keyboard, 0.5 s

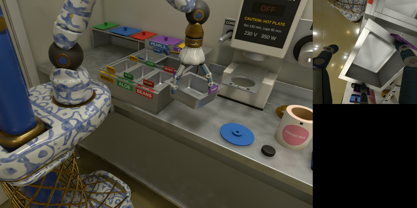R 137 386 720, 1 100 0, 73 -1 68, 142, tips 0 -76 147, 75 40 144, -76 39 144. Base. Camera 1425, 3 56 83, 100 -5 0

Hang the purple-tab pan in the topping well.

> a28 r61 w41 e20
